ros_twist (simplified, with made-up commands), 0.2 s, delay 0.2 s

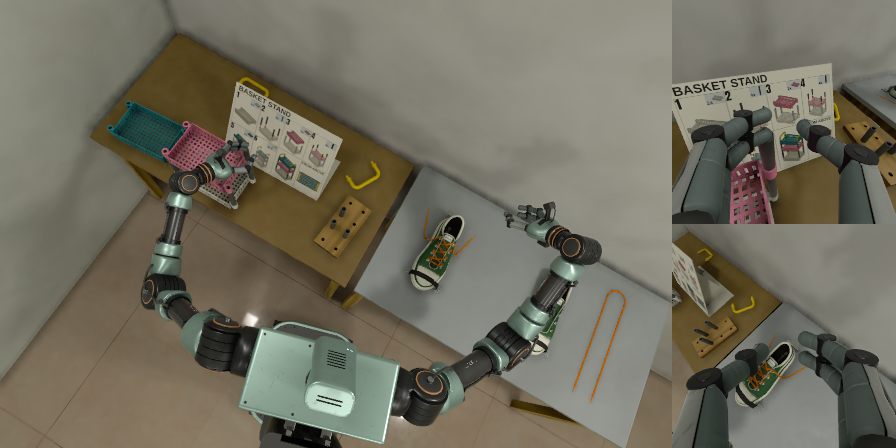R 624 -450 444, 54 40 -74, 51 -86 -10, 30, tips 0 -24 145, 12 23 147, -12 23 147. L 651 376 306, 76 -54 -35, -59 -81 -3, 25, tips 0 22 145, 12 -20 146, -12 -20 146. Base. Camera 95 75 1607, 29 -2 -96, 24 -97 9

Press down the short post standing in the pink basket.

right_twist: {linear: {x: -0.001, y: -0.003, z: -0.001}, angular: {x: 0.00, y: 0.00, z: 0.00}}
right_gripper: {position: 0.030}
right_thumb: {thumb_x: 0.000, thumb_y: 0.000, thumb_z: 0.000}
right_index: {index_x: 0.000, index_y: 0.000, index_z: 0.000}
right_middle: {middle_x: 0.000, middle_y: 0.000, middle_z: 0.000}
left_twist: {linear: {x: -0.001, y: -0.003, z: -0.020}, angular: {x: 0.00, y: 0.00, z: 0.00}}
left_gripper: {position: 0.025}
left_thumb: {thumb_x: 0.000, thumb_y: 0.000, thumb_z: 0.000}
left_index: {index_x: 0.000, index_y: 0.000, index_z: 0.000}
left_middle: {middle_x: 0.000, middle_y: 0.000, middle_z: 0.000}
cmd_vel: {linear: {x: 0.000, y: 0.000}, angular: {z: 0.00}}
